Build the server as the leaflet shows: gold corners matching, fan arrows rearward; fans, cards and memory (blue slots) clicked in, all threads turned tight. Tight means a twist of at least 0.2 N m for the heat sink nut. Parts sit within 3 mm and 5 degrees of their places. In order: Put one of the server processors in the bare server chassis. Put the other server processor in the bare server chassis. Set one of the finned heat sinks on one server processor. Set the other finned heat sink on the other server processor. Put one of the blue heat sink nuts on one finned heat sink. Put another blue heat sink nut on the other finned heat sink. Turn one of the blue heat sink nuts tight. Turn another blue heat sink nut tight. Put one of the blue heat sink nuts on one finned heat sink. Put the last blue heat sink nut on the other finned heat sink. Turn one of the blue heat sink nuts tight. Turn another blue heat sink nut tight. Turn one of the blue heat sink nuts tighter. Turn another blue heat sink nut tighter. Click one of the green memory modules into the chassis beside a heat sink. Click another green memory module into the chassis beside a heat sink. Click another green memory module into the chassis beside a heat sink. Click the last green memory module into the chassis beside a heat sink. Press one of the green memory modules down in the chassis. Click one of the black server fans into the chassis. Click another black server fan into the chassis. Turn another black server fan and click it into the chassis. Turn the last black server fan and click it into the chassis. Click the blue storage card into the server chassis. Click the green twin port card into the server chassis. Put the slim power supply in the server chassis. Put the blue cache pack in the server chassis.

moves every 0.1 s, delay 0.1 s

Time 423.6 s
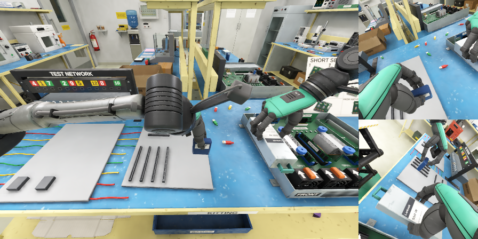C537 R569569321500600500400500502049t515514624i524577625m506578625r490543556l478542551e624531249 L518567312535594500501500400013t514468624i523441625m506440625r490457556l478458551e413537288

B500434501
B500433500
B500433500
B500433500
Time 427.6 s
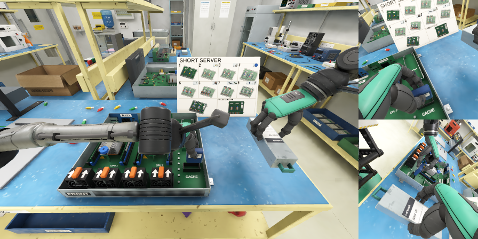C537 R569569321500600500400500502049t514514624i524577625m506578626r490543556l478542551e627531249 L513581313536593501502500400013t515468624i523440625m506440625r490457556l478458551e411544284

L499511500
Rt503521496 L500503499
hold
hold
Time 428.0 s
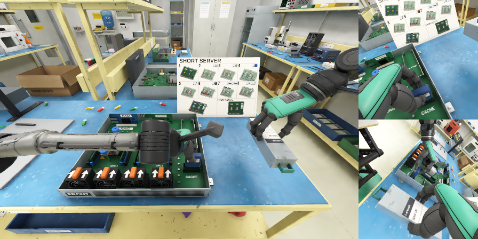C537 R569569322500600500400500502049t515514624i524577625m506578626r490543556l478542551e627532249 L513585314536593501502500400013t515468624i523440625m506440625r490457556l478458551e410546284

hold
hold
L498501500500499500500
Rt501521497 L497502501500498500500
hold
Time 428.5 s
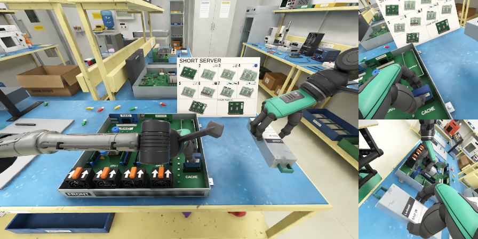C537 R569569322500600500400500502049t516514624i524577625m506577626r490543556l478542551e627532249 L513585314536593501503500400013t515468624i523440625m506440625r490457556l478458551e410546284

L499500500
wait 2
L500502499
L500504499
L500507499
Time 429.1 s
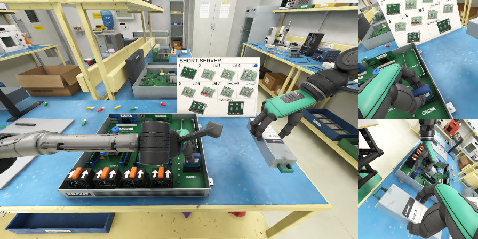C537 R569569322500600500400500502049t516514625i524577625m506577626r490543556l478542551e627532249 L512586314536593502504500400013t515468624i523440625m506440625r490457556l478458551e410547283

L499508499
Rt500521496 L499509499
L499508499
L500507499
